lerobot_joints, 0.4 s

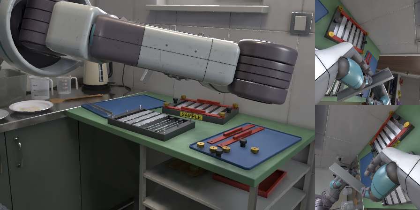R joints 99 65 -85 122 103 -16 88, 640 -48 268, -13 99 -3, 85 10 -52, 33, tips 21 31 153, 30 85 154, 6 85 154. L joints 100 62 -78 121 86 -25 117, 679 37 300, -2 -100 -3, -77 0 64, 0, tips 21 -49 153, 30 -65 155, 6 -67 154. Torso joints 436. Base. Camera -315 -945 477, 69 67 -27, 71 -71 2
{"right_j1.pos": 99.0, "right_j2.pos": 65.3, "right_j3.pos": -84.6, "right_j4.pos": 122.4, "right_j5.pos": 103.0, "right_j6.pos": -16.0, "right_j7.pos": 87.9, "right_grip.pos": 28, "right_thumb_x.pos": 21.5, "right_thumb_y.pos": 31.3, "right_thumb_z.pos": 152.9, "right_index_x.pos": 29.7, "right_index_y.pos": 85.4, "right_index_z.pos": 154.2, "right_middle_x.pos": 6.0, "right_middle_y.pos": 84.8, "right_middle_z.pos": 154.4, "left_j1.pos": 99.5, "left_j2.pos": 61.7, "left_j3.pos": -78.5, "left_j4.pos": 121.0, "left_j5.pos": 86.0, "left_j6.pos": -24.7, "left_j7.pos": 117.0, "left_grip.pos": 0, "left_thumb_x.pos": 21.1, "left_thumb_y.pos": -48.7, "left_thumb_z.pos": 152.7, "left_index_x.pos": 30.0, "left_index_y.pos": -65.1, "left_index_z.pos": 154.8, "left_middle_x.pos": 6.4, "left_middle_y.pos": -67.1, "left_middle_z.pos": 154.5, "t1.pos": 435.9, "forward.pos": 0.0, "left.pos": 0.0, "turn_left.pos": 0.0}

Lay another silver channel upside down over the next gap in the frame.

{"right_j1.pos": 103.3, "right_j2.pos": 66.7, "right_j3.pos": -89.7, "right_j4.pos": 125.6, "right_j5.pos": 83.8, "right_j6.pos": -14.8, "right_j7.pos": 118.3, "right_grip.pos": 28, "right_thumb_x.pos": 21.6, "right_thumb_y.pos": 31.0, "right_thumb_z.pos": 152.9, "right_index_x.pos": 29.7, "right_index_y.pos": 85.5, "right_index_z.pos": 154.2, "right_middle_x.pos": 6.0, "right_middle_y.pos": 84.7, "right_middle_z.pos": 154.4, "left_j1.pos": 98.6, "left_j2.pos": 59.1, "left_j3.pos": -78.0, "left_j4.pos": 121.4, "left_j5.pos": 78.3, "left_j6.pos": -24.1, "left_j7.pos": 125.6, "left_grip.pos": 0, "left_thumb_x.pos": 24.1, "left_thumb_y.pos": -65.7, "left_thumb_z.pos": 146.7, "left_index_x.pos": 29.7, "left_index_y.pos": -53.8, "left_index_z.pos": 150.6, "left_middle_x.pos": 6.6, "left_middle_y.pos": -61.5, "left_middle_z.pos": 152.0, "t1.pos": 435.9, "forward.pos": 0.0, "left.pos": 0.0, "turn_left.pos": 0.0}
